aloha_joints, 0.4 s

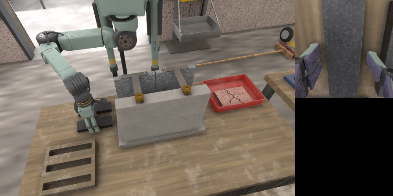R joints 81 91 -88 127 -88 91 -60, 594 -118 28, 0 0 -100, -97 -26 0, 72. Torso joints 597. Base. Camera 1032 190 711, -66 -8 -75, -8 100 -4
[1.415, 1.592, -1.531, 2.208, -1.530, 1.592, -1.041, 0.60, 0.597, 0.000, 0.000, 0.000]

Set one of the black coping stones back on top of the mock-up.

[1.417, 1.585, -1.546, 2.210, -1.547, 1.583, -1.042, 0.26, 0.597, 0.000, 0.000, 0.000]
